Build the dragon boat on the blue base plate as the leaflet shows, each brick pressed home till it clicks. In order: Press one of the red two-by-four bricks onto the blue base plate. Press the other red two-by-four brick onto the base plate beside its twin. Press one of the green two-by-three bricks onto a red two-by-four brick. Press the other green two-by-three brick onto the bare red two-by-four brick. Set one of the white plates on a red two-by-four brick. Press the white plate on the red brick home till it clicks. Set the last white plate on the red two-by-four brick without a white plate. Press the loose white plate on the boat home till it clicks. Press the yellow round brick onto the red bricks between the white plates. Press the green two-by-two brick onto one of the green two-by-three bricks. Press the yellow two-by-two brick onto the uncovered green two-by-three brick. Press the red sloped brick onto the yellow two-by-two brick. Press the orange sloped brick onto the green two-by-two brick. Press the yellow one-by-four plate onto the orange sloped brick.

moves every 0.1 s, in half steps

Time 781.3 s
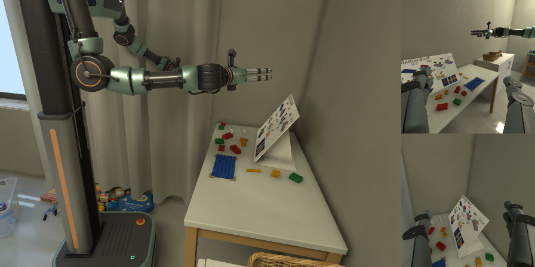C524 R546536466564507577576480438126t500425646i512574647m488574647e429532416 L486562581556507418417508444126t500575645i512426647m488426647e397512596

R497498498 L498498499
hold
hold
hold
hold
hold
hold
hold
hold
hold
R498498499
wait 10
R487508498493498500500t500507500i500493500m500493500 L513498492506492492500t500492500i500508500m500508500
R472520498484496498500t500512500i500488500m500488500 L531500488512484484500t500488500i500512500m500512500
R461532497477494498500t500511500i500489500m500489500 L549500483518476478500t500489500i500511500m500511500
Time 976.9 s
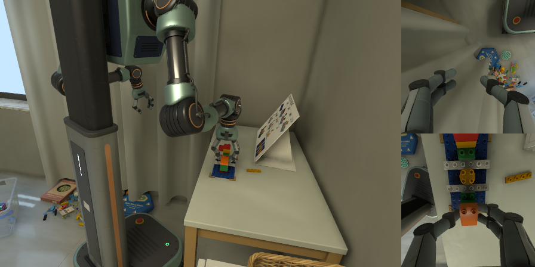C524 R533623468502600501599498484026t500479645i512523646m488522647e492556400 L426609575515594532430533437044t500531645i512470647m488470647e362561500

Rt500457504i500546502m500544502
Rt500453499i500541500m500542500
Rt500467494i500529495m500532495
Rt500483495i500514496m500516495
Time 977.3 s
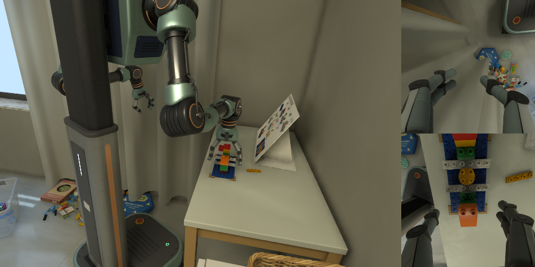C524 R533623468501600501599499484117t500432648i512566649m488566650e492556400 L426609575515594532430533437044t500531645i512470647m488470647e362561500

Rt500494498m500508497
Rt500498499
Rt500498500
R498490499t500508500i500492500m500491500
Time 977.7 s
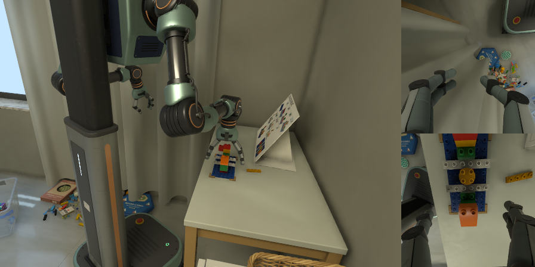C524 R533623468501600501599499484126t500426646i512573647m488574647e492556400 L426609575515594532430533437044t500531645i512470647m488470647e362561500

R498476499498502499500t500512500i500488500m500488500
R503468500500506497500i500489499m500489499
R509468501503512495500t500508499i500490499m500489499
R512472504505518493500t500506499i500489500m500489500
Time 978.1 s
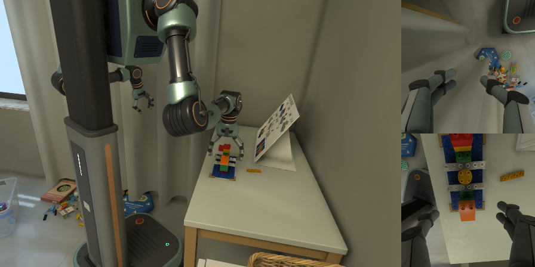C524 R534618468503600501598497480104t500438646i512559647m488559646e494554398 L426609575515594532430533437044t500531645i512470647m488470647e362561500

R517474504506524492500t500506499i500488500m500487500
R523480506508528489500t500506500i500488500m500487499
R527488507510528485500t500507500i500488495m500488494
R527494507513528485500t500508500i500488490m500487488
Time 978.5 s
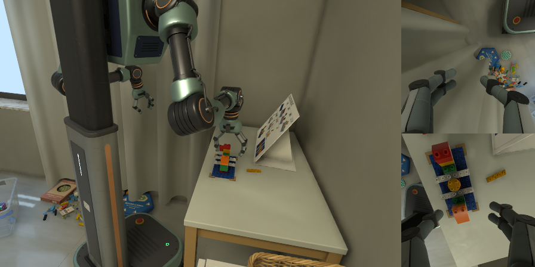C524 R539614470512599506592491461080t500446646i512544645m488543645e498552395 L426609575515594532430533437044t500531645i512470647m488470647e362561500

R528498505514528483500t500509500i500487485m500488486
R530500506514528483500t500509496i500489489m500489490
R531500508513528485500t500510492i500490494m500490495
R531502508513530489500t500510489i500490498m500490499
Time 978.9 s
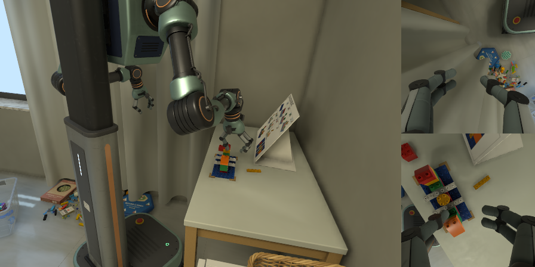C524 R545614471524596512581487442053t500458642i512529631m488528631e497550393 L426609575515594532430533437044t500531645i512470647m488470647e362561500

R531504508512532494500t500512487i500494499m500495499
R533506509512532496500t500510492i500494500m500495500
R535508510513532499500t500508496
R535510510510532503500t500506499i500497500
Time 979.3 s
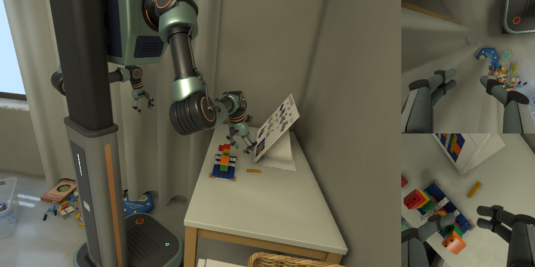C524 R553615473530594514564491424033t500471630i512521631m488521631e499551395 L426609575515594532430533437044t500531645i512470647m488470647e362561500

R533510509509532504500t500505500
R531510508507532507500t500504500
R530512509504530512500t500505499i500498499m500498499
R529514508500528517500t500503500i500500499m500499500
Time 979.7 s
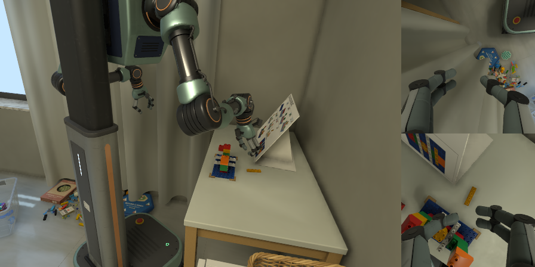C524 R559618475528595512548497412027t500476630i512520631m488520631e504554400 L426609575515594532430533437044t500531645i512470647m488470647e362561500

R527518507499530519500t500502499i500498499m500498499
R525520506499528519500t500501500i500501500m500501500
R524520507498528520500
R521522505495526521500
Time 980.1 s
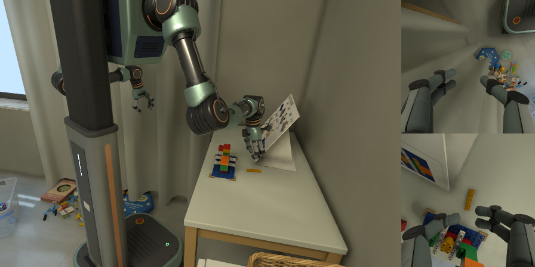C524 R565622476515599506526502404023t500479629i512519630m488519630e509556409 L426609575515594532430533437044t500531645i512470647m488470647e362561500

R517526504495526521500
R512528504496524517500
R508528503496522512500
R504528501496518509500
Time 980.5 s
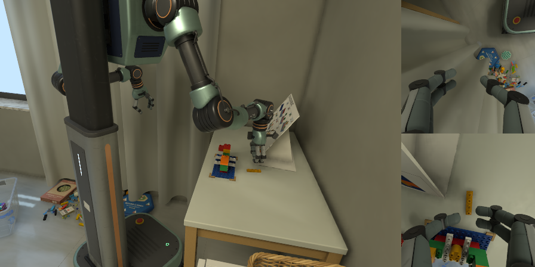C524 R568629477503600501508501400024t500479629i512520630m488520630e513559418 L426609575515594532430533437044t500531645i512470647m488470647e362561500

R502526501498514506500
R500518500499510502500
R498508499
R498500499
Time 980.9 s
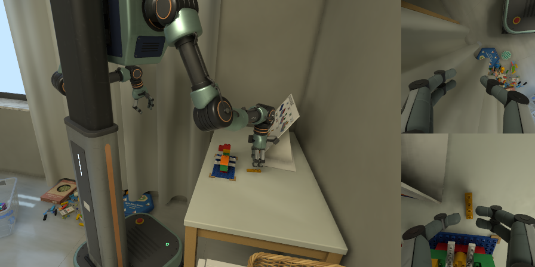C524 R568633478500600500501500400024t500479629i512520630m488520630e513560422 L426609575515594532430533437044t500531645i512470647m488470647e362561500

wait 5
R500498497
hold
hold
hold
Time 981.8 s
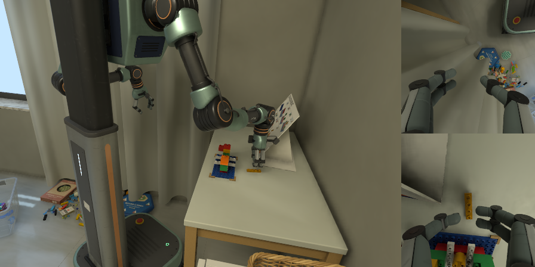C524 R568633477500600500501500400024t500479629i512520630m488520630e513560422 L426609575515594532430533437044t500531645i512470647m488470647e362561500

R497514498500502500500
R495530497
R497538498
R498536499
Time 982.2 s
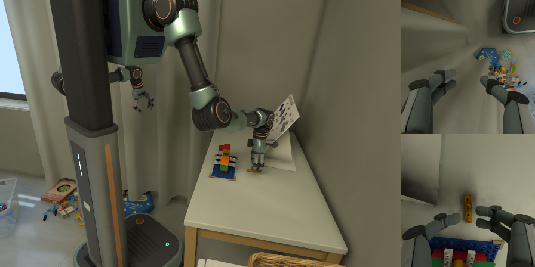C524 R568638477500600500500500400024t500479629i512520630m488520630e512561424 L426609575515594532430533437044t500531645i512470647m488470647e362561500

R498522499
hold
hold
R498498499
Rt500504500i500496500m500496500
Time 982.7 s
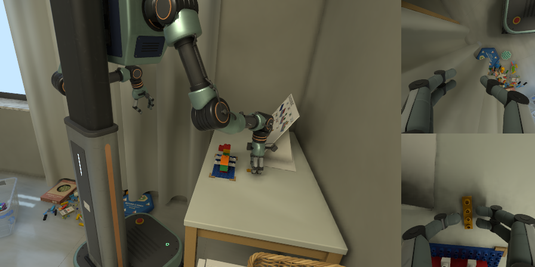C524 R568641477500600500500500400024t500479629i512520630m488520630e512561425 L426609575515594532430533437044t500531645i512470647m488470647e362561500

Rt500505500
Ri500496500m500495500
Rt500503500i500496500m500495500
Rt500503500i500496500m500495500
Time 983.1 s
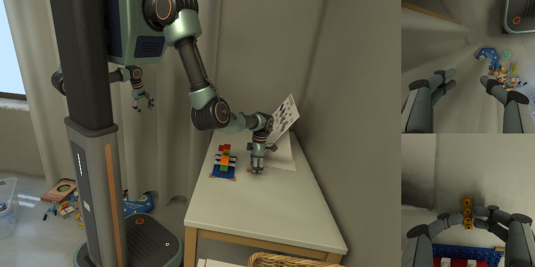C524 R568641477500600500500500400014t500484629i512515630m488515630e512561425 L426609575515594532430533437044t500531645i512470647m488470647e362561500

Rt500503500i500496500m500495500
Rt500503500i500496500m500495500
Rt500504500i500496500m500495500
Rt500504500i500496500m500495500
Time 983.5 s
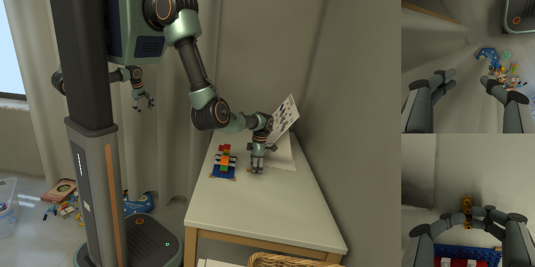C524 R568641477500600500500500400006t500487630i512511630m488510630e512561425 L426609575515594532430533437044t500531645i512470647m488470647e362561500

Rt500504500i500496500m500495500
Rt500499500i500496501m500500499
Rt500501499i500500499m500499499
Rt500503497i500499498m500497498
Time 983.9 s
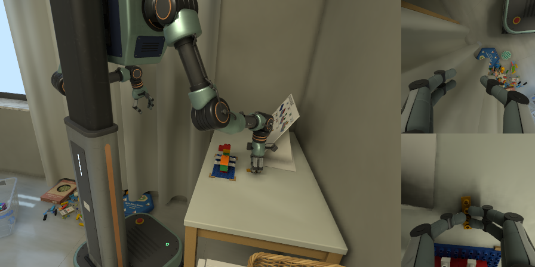C524 R568641477500600500500500400003t500488631i512508631m488508631e512561425 L426609575515594532430533437044t500531645i512470647m488470647e362561500

Rt500505497i500499498
Rt500504497
hold
hold
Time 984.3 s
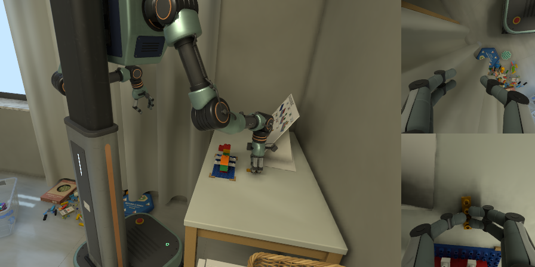C524 R568641477500600500500500400003t500488630i512508630m488508631e512561425 L426609575515594532430533437044t500531645i512470647m488470647e362561500

hold
hold
Rm500496498
Ri500498499
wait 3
R498480499
R498460499501502498500
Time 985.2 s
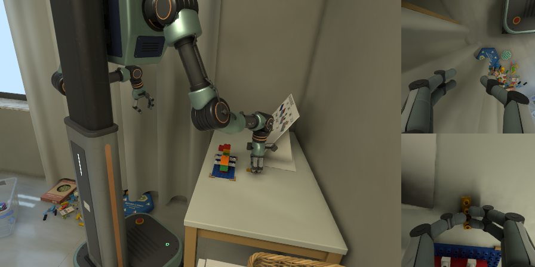C524 R568640477500600500500500400003t500488630i512508630m488508631e512561424 L426609575515594532430533437044t500531645i512470647m488470647e362561500

R492438497503504492500
R482424494505506486500
R463416491509506480500
R446418486511508478500
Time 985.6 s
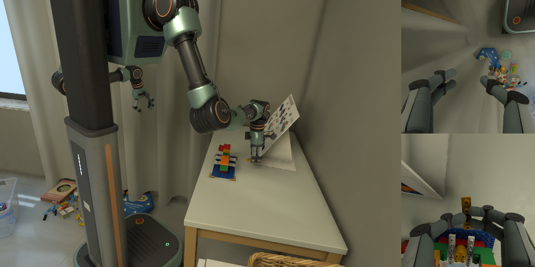C524 R565626476509599503496504400003t500488630i512508630m488508631e510558412 L426609575515594532430533437044t500531645i512470647m488470647e362561500

R430430485509510484500
R421444483505510496500
R414458483499510509500
R412470482494510518500
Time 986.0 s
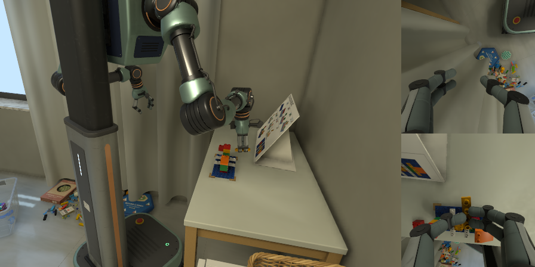C524 R549613473515599506490508401003t500488630i512508630m488508631e505552398 L426609575515594532430533437044t500531645i512470647m488470647e362561500

R417490483491508523500
R424508483489508522500
R448526490491506516500
R478534497
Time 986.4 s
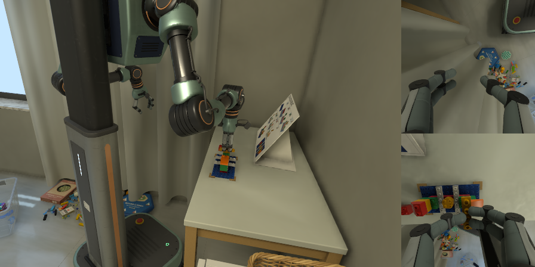C524 R534614469501600500483500401003t500488630i512508630m488508631e497555399 L426609575515594532430533437044t500531645i512470647m488470647e362561500

R496524499
hold
hold
hold
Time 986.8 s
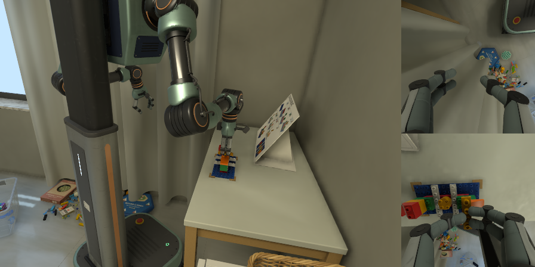C524 R533618469500600499483499401003t500488630i512508630m488508631e495556400 L426609575515594532430533437044t500531645i512470647m488470647e362561500

hold
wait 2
R499502502
R499506504
R500508503
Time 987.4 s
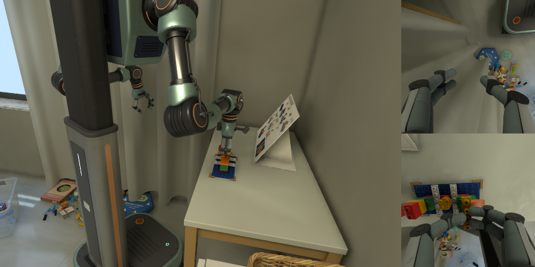C524 R533618470500600499483499401003t500488630i512508630m488508631e494557401 L426609575515594532430533437044t500531645i512470647m488470647e362561500

R500508500
R501506498
R503502500
R501498498
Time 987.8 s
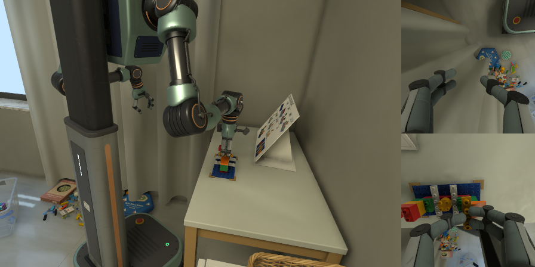C524 R534620470500600499483499401003t500488630i512508630m488508631e494557402 L426609575515594532430533437044t500531645i512470647m488470647e362561500

R497498498
R493498500
R493500503
R498500503
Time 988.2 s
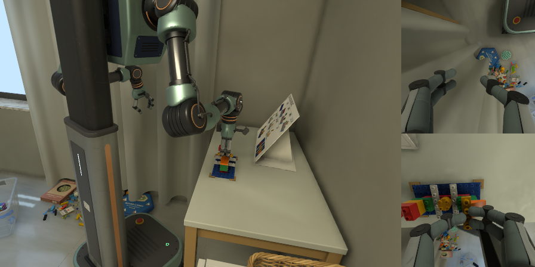C524 R533620470500600499483499401003t500488630i512508630m488508631e493557402 L426609575515594532430533437044t500531645i512470647m488470647e362561500

R503500502
R504500501
R504500498
R500502497
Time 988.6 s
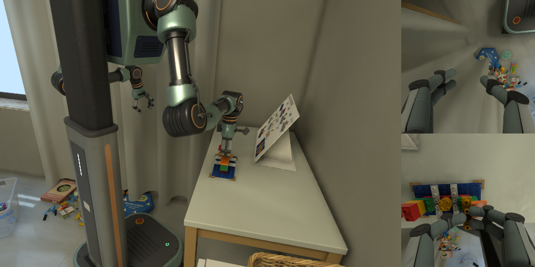C524 R534620470500600499483499401003t500488630i512508630m488508630e493557402 L426609575515594532430533437044t500531645i512470647m488470647e362561500

R497504498
hold
hold
R498510499
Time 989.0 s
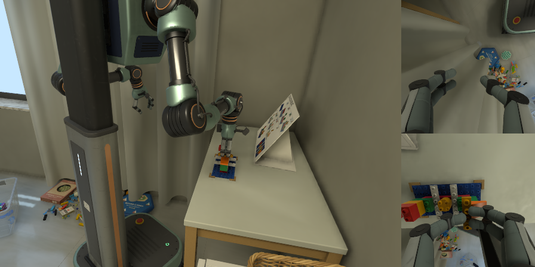C524 R533620470500600499483499401003t500488629i512509630m488508630e493557402 L426609575515594532430533437044t500531645i512470647m488470647e362561500

R498516499
R500522500
R498528499
R498528499
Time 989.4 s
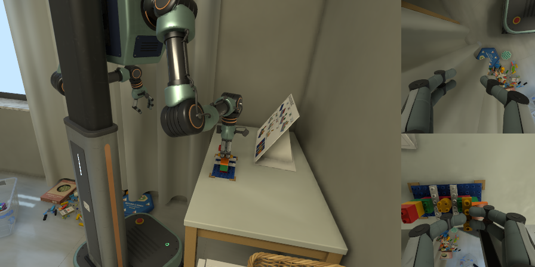C524 R533622470501600500484500401004t500488627i512509629m488509629e492558403 L426609575515593532430533437044t500531645i512470647m488470647e362561500

hold
R498516499
R498508499
R498502499499502502500
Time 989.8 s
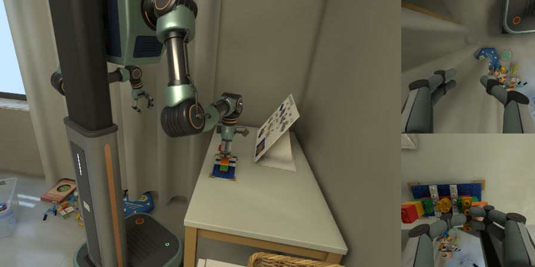C524 R533621470501600499483499401004t500488628i512509629m488509629e492558403 L426610575515594532430533437044t500531645i512470647m488470647e362561500

R498498499
hold
R498500499
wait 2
R498500499t500502499i500499499m500498499
R498498499t500500499i500501500m500499500
Rt500498500i500502500m500502500
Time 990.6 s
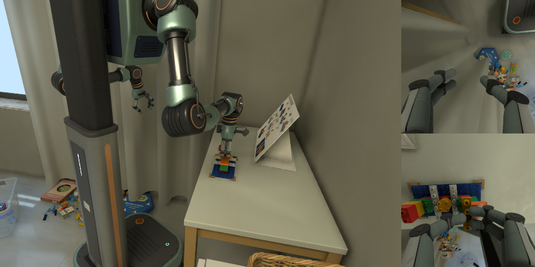C524 R533621470500600499483499401003t500488629i512509630m488508630e493558402 L426609575515594532430533437044t500531645i512470647m488470647e362561500

R500496500t500497500i500503500m500503500
R500484500t500496500i500504500m500505500
R500468500t500490500i500511500m500511500
R500448500t500484501i500517500m500517500
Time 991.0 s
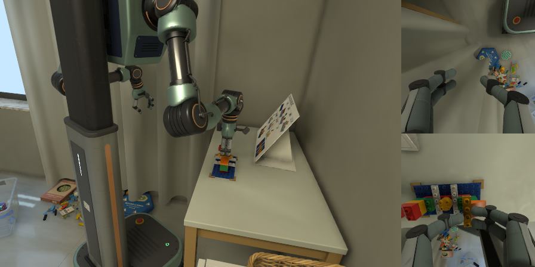C524 R533618470500600499483499402014t500483629i512514630m488514630e494557401 L426609575515594532430533437044t500531645i512470647m488470647e362561500

R504436505t500483502i500519502m500519502
R513434516
R521438525
R520448527
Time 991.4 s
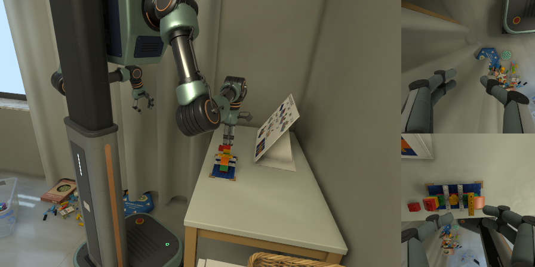C524 R536604473500600499483499402048t500467631i512532632m488532632e503555402 L426609575515594532430533437044t500531645i512470647m488470647e362561500

R515464520
R507480510
hold
R498498499
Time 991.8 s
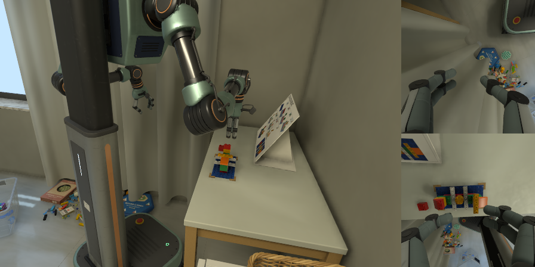C524 R538600476500600499483499402050t500466631i512533632m488532632e507555404 L426609575515594532430533437044t500531645i512470647m488470647e362561500

hold
hold
hold
hold
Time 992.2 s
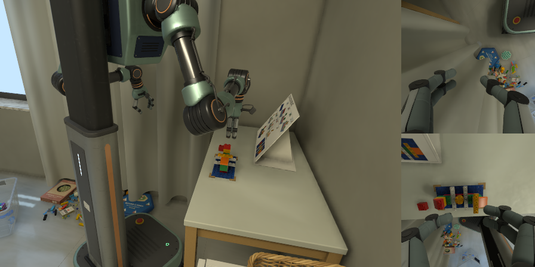C524 R538600476500600499483499402050t500466631i512533632m488532632e507555405 L426609575515594532430533437044t500531645i512470647m488470647e362561500

hold
hold
hold
hold
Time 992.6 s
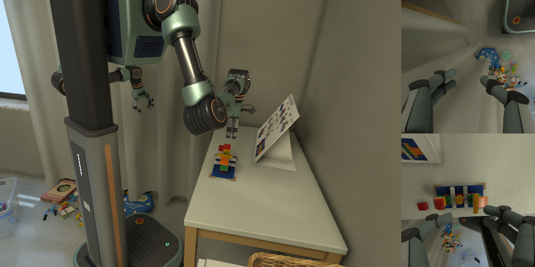C524 R538600476500600499483499402050t500466631i512533632m488532632e507555405 L426609575515594532430533437044t500531645i512470647m488470647e362561500

done
